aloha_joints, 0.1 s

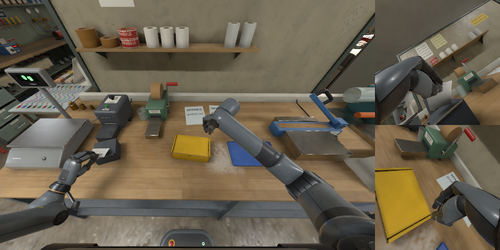R joints 33 36 -36 104 39 -78 21, 592 -119 1009, -13 -7 -99, 88 45 -15, 6, tips 17 36 123, 24 58 124, 6 58 125, -14 58 121. L joints -8 95 -57 110 79 72 -8, 434 441 1005, 85 -23 -47, -45 13 -88, 0, tips 16 -42 123, 24 -54 124, 6 -54 125, -13 -50 120. Torso joints 780. Base. Head 0 46. Camera 130 0 1536, 70 0 -72, 0 -100 0
[-0.147, 1.653, -1.001, 1.915, 1.374, 1.257, -0.148, 0.00, 0.016, -0.042, 0.123, 0.024, -0.054, 0.124, 0.006, -0.054, 0.125, -0.013, -0.050, 0.120, 0.571, 0.629, -0.628, 1.812, 0.689, -1.367, 0.375, 0.06, 0.017, 0.036, 0.123, 0.024, 0.058, 0.124, 0.006, 0.058, 0.125, -0.014, 0.058, 0.121, 0.780, 0.000, 0.000, 0.000, 0.001, 0.800]

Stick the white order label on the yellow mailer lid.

[-0.225, 1.785, -1.004, 2.058, 1.406, 1.352, -0.190, 0.00, 0.018, -0.054, 0.119, 0.023, -0.046, 0.121, 0.006, -0.049, 0.123, -0.013, -0.049, 0.120, 0.571, 0.629, -0.628, 1.814, 0.688, -1.368, 0.376, 0.06, 0.017, 0.035, 0.123, 0.024, 0.058, 0.124, 0.006, 0.057, 0.125, -0.014, 0.058, 0.121, 0.780, 0.000, 0.000, 0.000, 0.001, 0.800]
